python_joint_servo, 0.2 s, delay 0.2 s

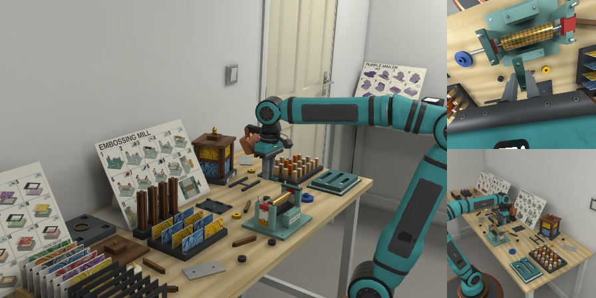R joints -1 -21 118 -1 84 15, 439 2 151, 0 -1 -100, 24 97 -1, 17. Base. Camera -58 1508 756, 38 -87 -31, -91 -41 2
arm.servo_j([-0.013, -0.369, 2.052, -0.013, 1.459, 0.254])
arm.gripper.move(0.017)
base.move(0.000, 0.000, 0.000)

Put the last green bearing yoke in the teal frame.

arm.servo_j([-0.316, -0.399, 2.072, 0.000, 1.466, 0.530])
arm.gripper.move(0.000)
